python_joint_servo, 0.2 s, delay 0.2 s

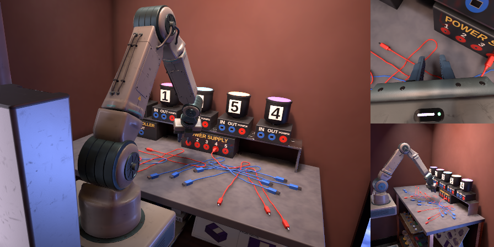R joints -6 30 -10 116 -100 -25 72, 614 53 84, 47 32 -82, 56 -83 0, 30. Torso joints 511. Base. Camera -385 -375 502, 88 37 -30, 41 -91 6
arm.servo_j([-0.098, 0.520, -0.172, 2.024, -1.749, -0.436, 1.257])
arm.gripper.move(0.030)
torso.move(0.511)
base.move(0.000, 0.000, 0.000)

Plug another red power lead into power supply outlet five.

arm.servo_j([-0.147, 0.569, -0.127, 1.955, -1.955, -0.625, 1.145])
